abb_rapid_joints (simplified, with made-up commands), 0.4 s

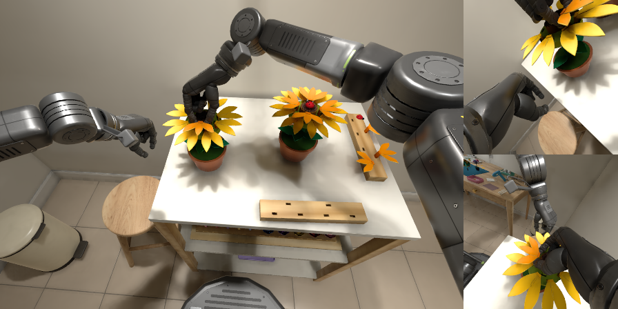R joints 96 4 -94 57 136 -70 -40, 469 116 990, -36 4 -93, -1 100 4, 2, tips 15 33 124, 16 57 125, 7 44 72, -10 41 64, -21 39 58. L joints 87 72 -94 122 60 -52 40, 445 266 903, 0 0 -100, -94 33 0, 7, tips 15 -31 124, 15 -62 125, 7 -44 74, -10 -40 66, -22 -39 59. Torso joints 276. Base. Head 5 49. Camera 96 9 1359, 61 5 -79, 8 -100 0
T_ROB_R: MoveAbsJ [96.1,3.9,-94.2,56.8,135.6,-69.6,-39.7], v10, fine, tool0;
T_ROB_R: g_MoveTo 2.1;
T_ROB_R: Set_thumb [15.3,33.4,124.3];
T_ROB_R: Set_index [15.9,57.2,125.4];
T_ROB_R: Set_middle [6.6,43.7,71.9];
T_ROB_R: Set_ring [-9.6,40.6,64.0];
T_ROB_R: Set_little [-21.0,39.5,57.5];
T_ROB_L: MoveAbsJ [86.9,72.4,-94.2,121.9,60.1,-51.9,40.2], v10, fine, tool0;
T_ROB_L: g_MoveTo 6.7;
T_ROB_L: Set_thumb [15.0,-31.4,124.4];
T_ROB_L: Set_index [15.4,-62.2,125.4];
T_ROB_L: Set_middle [6.7,-44.0,74.0];
T_ROB_L: Set_ring [-9.5,-40.4,66.2];
T_ROB_L: Set_little [-21.7,-39.3,59.1];
Set_torso [276.4];
Set_base [0.0,0.0,0.0];
Set_head [4.7,49.3];

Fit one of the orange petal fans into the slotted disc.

T_ROB_R: MoveAbsJ [95.6,4.0,-94.2,56.9,135.3,-69.5,-39.9], v10, fine, tool0;
T_ROB_R: g_MoveTo 0.3;
T_ROB_R: Set_thumb [15.2,34.9,123.9];
T_ROB_R: Set_index [15.9,56.0,124.8];
T_ROB_R: Set_middle [6.5,43.5,72.3];
T_ROB_R: Set_ring [-9.7,40.7,64.0];
T_ROB_R: Set_little [-20.7,39.5,57.3];
T_ROB_L: Set_thumb [15.0,-31.6,124.4];
T_ROB_L: Set_index [15.2,-61.6,125.4];
T_ROB_L: Set_middle [6.7,-44.0,73.6];
T_ROB_L: Set_ring [-9.5,-40.4,66.3];
T_ROB_L: Set_little [-21.4,-39.4,58.7];
Set_base [0.0,0.1,0.0];
